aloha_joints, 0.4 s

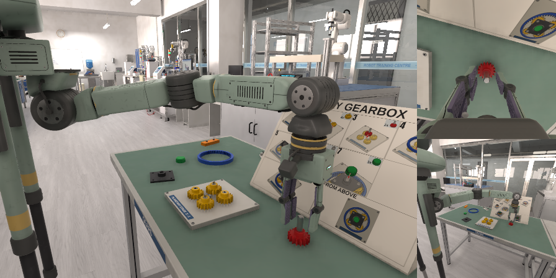R joints 25 99 96 56 79 90 84, 626 -533 53, 0 0 -100, 27 -96 0, 40. Torso joints 618. Base. Camera 233 -858 354, 47 84 -27, 87 -49 0
[0.439, 1.728, 1.667, 0.974, 1.386, 1.578, 1.459, 0.33, 0.618, 0.000, 0.000, 0.000]

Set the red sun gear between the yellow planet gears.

[0.439, 1.728, 1.667, 0.974, 1.386, 1.579, 1.459, 0.06, 0.618, 0.000, 0.000, 0.000]
